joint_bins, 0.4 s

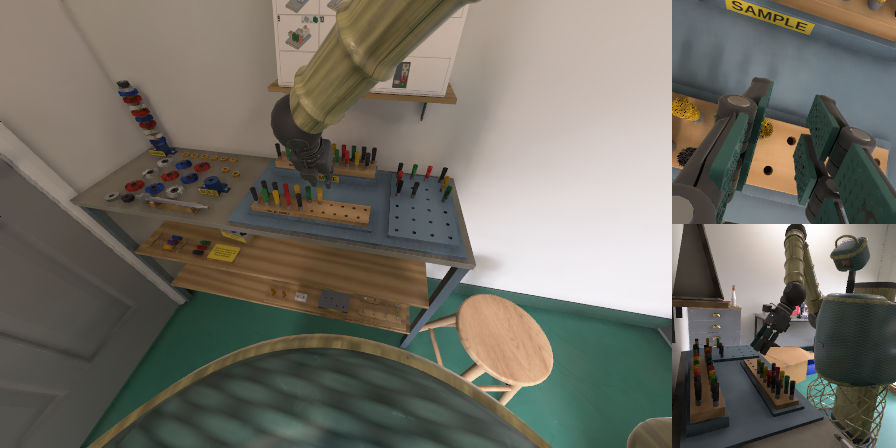R joints 153 -3 52 117 -75 -42 101, 601 183 136, 55 3 -84, 5 -100 0, 28. Torso joints 418. Base. Camera 127 20 486, 66 17 -73, 25 -97 0

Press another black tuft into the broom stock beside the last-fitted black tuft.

130 156 109 141 117 133 111 77 128 128 128 128
